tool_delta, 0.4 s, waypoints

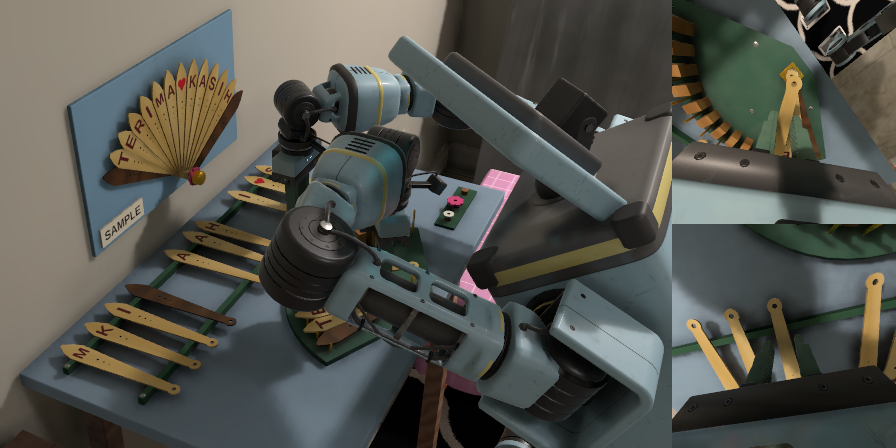R -49 867 1324, 0 100 0, -43 0 -91, 29. L 100 813 1071, 1 100 1, 18 1 -98, 18. Base. Camera 1700, 2 57 82, 100 -3 0

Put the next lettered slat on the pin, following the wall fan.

R500501510500500499488 L501501533500500500493 B500500500
